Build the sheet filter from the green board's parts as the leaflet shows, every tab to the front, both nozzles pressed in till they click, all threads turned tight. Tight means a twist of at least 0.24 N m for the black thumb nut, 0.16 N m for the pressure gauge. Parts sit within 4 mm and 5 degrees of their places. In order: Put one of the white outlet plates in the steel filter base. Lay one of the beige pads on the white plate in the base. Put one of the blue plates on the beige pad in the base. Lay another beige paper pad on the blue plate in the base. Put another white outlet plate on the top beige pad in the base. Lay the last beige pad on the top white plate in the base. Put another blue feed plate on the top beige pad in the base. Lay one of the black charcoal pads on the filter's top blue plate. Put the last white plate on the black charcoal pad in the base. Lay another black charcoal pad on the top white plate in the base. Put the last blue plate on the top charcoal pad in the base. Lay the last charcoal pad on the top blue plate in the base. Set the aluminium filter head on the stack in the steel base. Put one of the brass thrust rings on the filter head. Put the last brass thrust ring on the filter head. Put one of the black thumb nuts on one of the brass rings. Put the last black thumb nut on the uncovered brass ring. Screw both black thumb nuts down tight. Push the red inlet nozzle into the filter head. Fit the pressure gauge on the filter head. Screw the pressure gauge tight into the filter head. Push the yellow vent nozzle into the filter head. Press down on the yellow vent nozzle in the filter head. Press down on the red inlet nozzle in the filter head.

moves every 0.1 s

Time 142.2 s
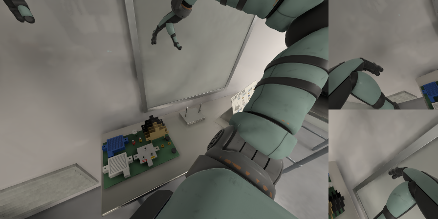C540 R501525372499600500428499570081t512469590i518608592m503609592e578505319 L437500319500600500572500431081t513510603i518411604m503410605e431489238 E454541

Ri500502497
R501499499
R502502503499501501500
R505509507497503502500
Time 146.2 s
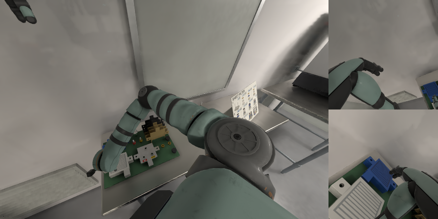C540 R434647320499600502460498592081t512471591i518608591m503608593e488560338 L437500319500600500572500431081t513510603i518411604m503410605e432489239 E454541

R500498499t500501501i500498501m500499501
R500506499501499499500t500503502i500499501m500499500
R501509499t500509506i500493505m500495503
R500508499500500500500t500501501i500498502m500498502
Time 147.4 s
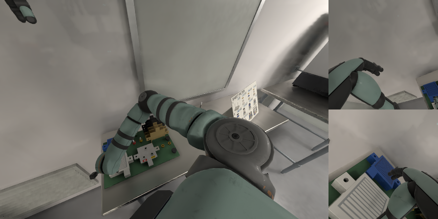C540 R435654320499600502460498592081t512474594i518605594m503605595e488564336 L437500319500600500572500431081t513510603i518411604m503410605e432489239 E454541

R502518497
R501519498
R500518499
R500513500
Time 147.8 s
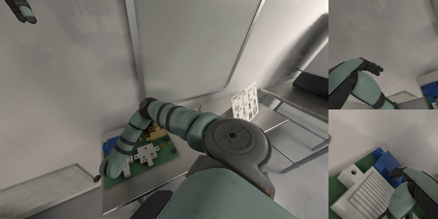C540 R435662320499600502460498592081t512474594i518605594m503605595e488571334 L437500319500600500572500431081t513510603i518411604m503410605e432489239 E454541

R501508499
hold
hold
hold
Rt500505503i500495504m500495504
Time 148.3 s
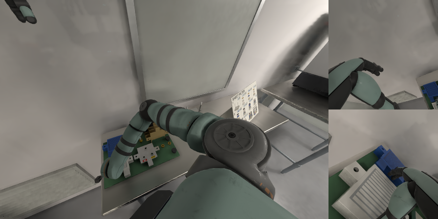C540 R435664320499600502460498592081t512474594i518605594m503605595e488573334 L437500319500600500572500431081t513510603i518411604m503410605e432489239 E454541

hold
Ri500495504m500495504
Ri500494504m500494504
Ri500493504m500494503
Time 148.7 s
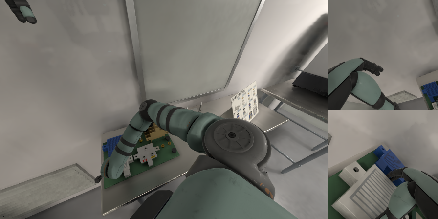C540 R435664320499600502460498592081t512478597i518598599m503598601e488573334 L437500319500600500572500431081t513510603i518411604m503410605e432489239 E454541

Rt500502501i500493504m500494503
Rt500503502i500498501m500495503
Rt500500501m500495503
Rt500502501i500495502m500499500
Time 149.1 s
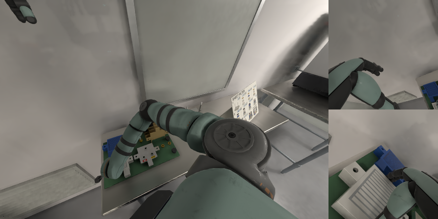C540 R435664320499600502460497592081t512479598i518596601m503594603e488573334 L437500319500600500572500431081t513510603i518411604m503410605e432489239 E454541

Rt501509504i500490504m500498500
Rt501516505i500486505m500495500
Rt501517506i500485505m500494501
Rt500517505i500483505m500492501
Rt500517505m500492502
hold
Ri499483505
hold
R500497499
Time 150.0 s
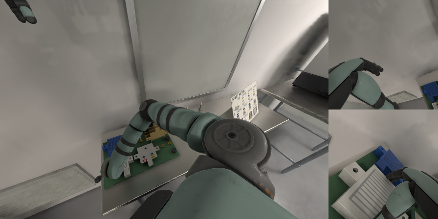C540 R435664320499600502460497591081t512482599i518595602m503594603e488573334 L437500319500600500572500431081t513510603i518411604m503410605e432489239 E454541

R500491499e497492501
R502478501
R506461504
R513453509
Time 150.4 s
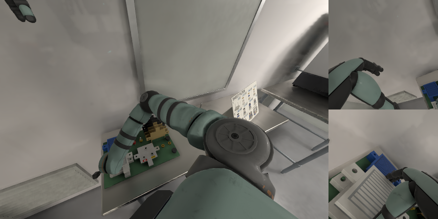C540 R437652321498600502460497591081t513482599i518595602m503594603e489565337 L437500319500600500572500431081t513510603i518411604m503410605e433489239 E454541

R521453515e520461521
R528458522e528462522
R533465527e536467522
R537470529e543471520
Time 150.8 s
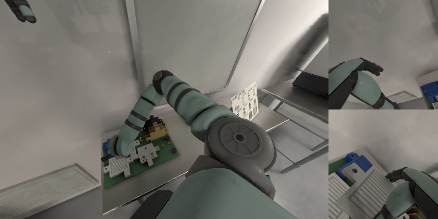C540 R447637330498600502460497591081t513482599i518595602m503594603e501549347 L437500319500600500572500431081t513510603i518411604m503410605e432489239 E454541

R539474530t498515504i500482505e548474518
R539478531e551478514
R540480532e554479510
R541484532
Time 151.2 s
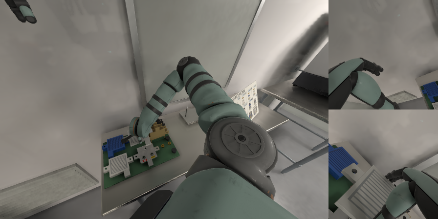C540 R467627346498600502460498591081t512482599i518594602m503594603e524539353 L437500319500600500572500431081t513510603i518411604m503410605e432489238 E454541

R541484532
R542487532
R541488532
R541490532e550490487
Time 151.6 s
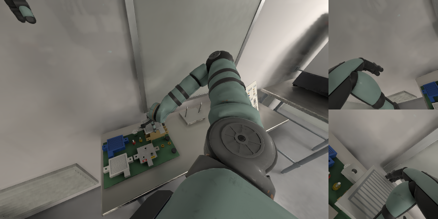C540 R485622361498600502460498591081t512482599i518594602m503594603e550534352 L437500319500600500572500431081t513510603i518411604m503410605e432489238 E454541

R542491533501500499500e545491484
R542492532
R542493532
R542494533500501499500
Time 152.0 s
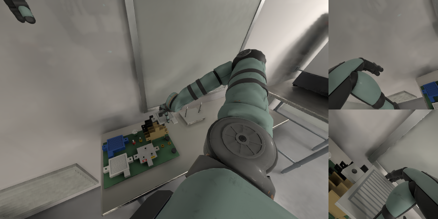C540 R503619376499600502459497591081t512482599i518594602m503594603e570531344 L437500319500600500572500431081t513510603i518411604m503410605e431489238 E454541

R542495533
R542496532t500514504i499481505m500491501
R542497533
R542498533
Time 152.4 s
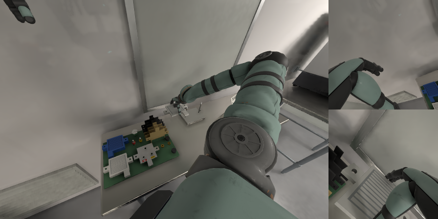C540 R522619391499600502460498592081t513482599i518594602m503594603e580531337 L437500319500600500572500431081t513510603i518411604m503410605e431489238 E454541

R542499532
R539500530500500500500
R535501527
R530500523
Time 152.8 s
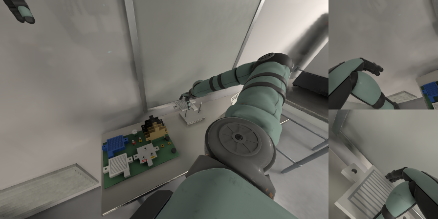C540 R538620405498600502460498592081t513482599i518594602m503594603e582531335 L436500319500600500572500431081t513510603i518411604m503410605e431489238 E454541

R525500518
R520501514
R516501512
R515500511
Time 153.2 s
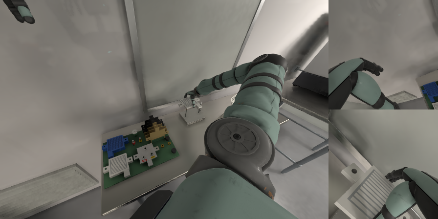C540 R547621412499600502460497592081t513482599i518594602m503594603e581533337 L436500319500600500572500431081t513510603i518411604m503410605e431489238 E454541

R514500510
R514502509500499500500
R514503509
R516505511
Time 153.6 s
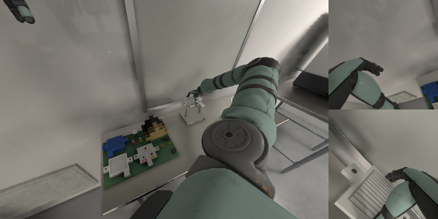C540 R554623418499600502459498591081t513482599i518594602m503594603e579535339 L436500319500600500572500431081t513510603i518411604m503410605e431489238 E454541

R518508513
R514509510
R509508505e500516503
R504504501
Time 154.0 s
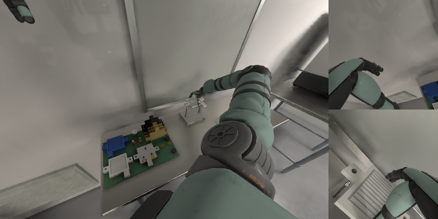C540 R559628422500600502459498591081t513482599i518594602m503594603e578542341 L436500319500600500572500431081t513510603i518411604m503410605e431489238 E454541

R501500498t498513504m501492502
hold
hold
hold
hold
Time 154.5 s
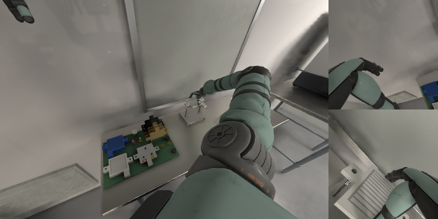C540 R559628422500600503459497591081t512481599i518594602m504593604e579543341 L436500319500600500572500431081t513510603i518411604m503410605e431489238 E454541

hold
R498497498
hold
hold
R500497498
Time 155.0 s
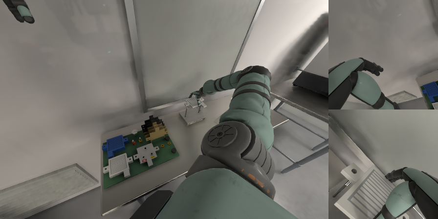C540 R559628422499600503459497591081t512481599i518594602m504593604e579543341 L436500319500600500572500431081t513510603i518411604m503410605e431489238 E454541

Rt500514504i498481505m500492501
hold
R500499499500500501500
R502501499500500502500
R503504500500501502500
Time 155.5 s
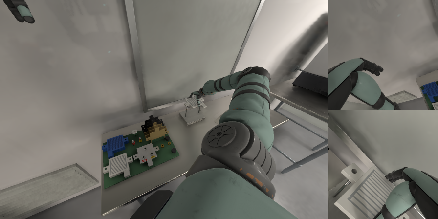C540 R559629422498600502459497591081t513481599i517594602m504593604e579544341 L436500319500600500572500431081t513510603i518411604m503410605e431489238 E454541

R504505501500502503500
R503503500
R502501499500500501500
R501499499500500501500
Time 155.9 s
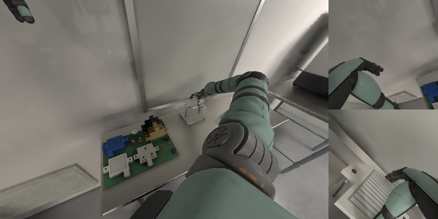C540 R561631423495600502461496592081t513481599i517594602m504593604e579548341 L436500319500600500572500431081t513510603i518411604m503410605e431489238 E454541

hold
hold
R500499497
R500500497501500499500
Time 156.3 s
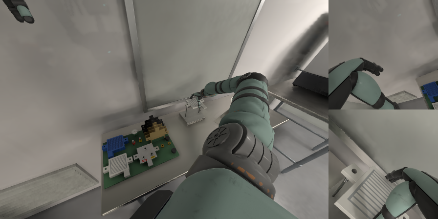C540 R561632423495600502461496592081t513481599i517594602m504593604e580549341 L436500319500600500572500431081t513510603i518411604m503410605e431489238 E454541

R499501498
R499502499
R500503498e502510500
R500503498
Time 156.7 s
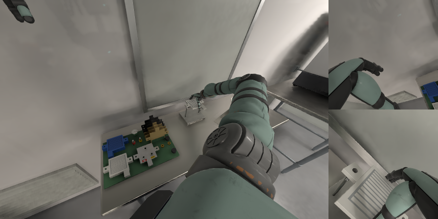C540 R561634423495600502461496592081t513481599i517594602m504593604e580550341 L436500319500600500572500431081t513510603i518411604m503410605e431489238 E454541

R500501498
R500499498
hold
Rt499513504i500480505
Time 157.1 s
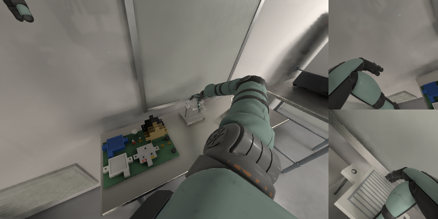C540 R561635423495600502461496592081t513481599i517594602m504593604e580551341 L436500319500600500572500431081t513510603i518411604m503410605e431489238 E454541

hold
hold
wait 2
R500497498
hold
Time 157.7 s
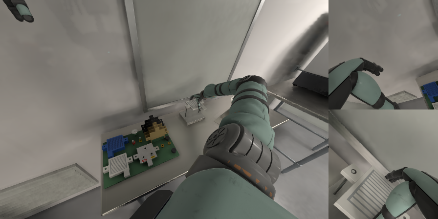C540 R561634423495600503461496592081t513481599i518593602m504593604e580551341 L436500319500600500572500431081t513510603i518411604m503410605e431489238 E454541

R500497498
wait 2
R499501499499500502500
R499505499499499503500
R500512499499499502500e500523499
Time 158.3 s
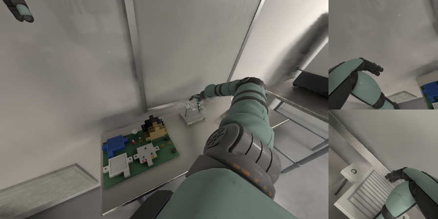C540 R561636423493600501460496592081t513481599i518593602m504593604e580554341 L436500319500600500572500431081t513510603i518411604m503410605e431489238 E454541

R500519499
R500522498
R499523498
R499522499e494529498
